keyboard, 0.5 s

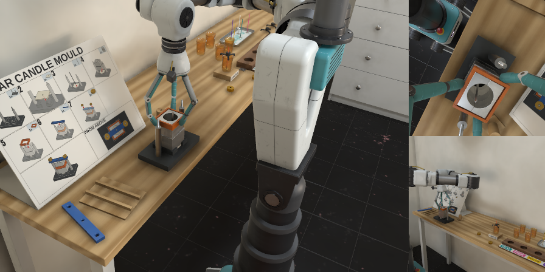R -50 606 904, 0 100 0, -86 0 50, 68, tips 0 -28 199, 40 23 199, -39 24 199. Base. Camera 718, 4 59 81, 100 -6 0

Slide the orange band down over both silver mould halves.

> d1 f25 s1 e1 x15
